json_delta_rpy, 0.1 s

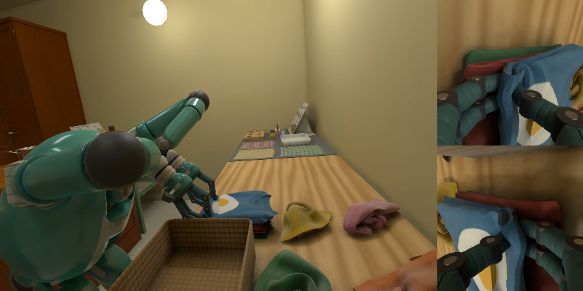R 454 -76 842, 64 -1 -76, -76 1 -64, 2, tips 0 -5 144, 12 14 146, -12 15 146. L 449 33 843, 63 -1 -78, 78 -1 63, 3, tips 0 7 145, 12 -13 146, -12 -13 146. Base. Camera 623 -688 1156, -17 97 -18, 98 15 -12

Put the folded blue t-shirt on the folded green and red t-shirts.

{"right": {"position": {"x": 0.1, "y": -0.1, "z": 1.3}, "grip": 0.08, "thumb": {"thumb_x": 0.0, "thumb_y": -22.1, "thumb_z": 7.0}, "index": {"index_x": 0.0, "index_y": 16.0, "index_z": 4.5}, "middle": {"middle_x": 0.0, "middle_y": 16.5, "middle_z": 4.0}}, "left": {"position": {"x": 0.2, "y": 0.1, "z": 0.9}, "grip": 0.07, "thumb": {"thumb_x": 0.0, "thumb_y": 22.1, "thumb_z": 7.0}, "index": {"index_x": 0.0, "index_y": -17.5, "index_z": 4.5}, "middle": {"middle_x": 0.0, "middle_y": -16.5, "middle_z": 4.0}}}
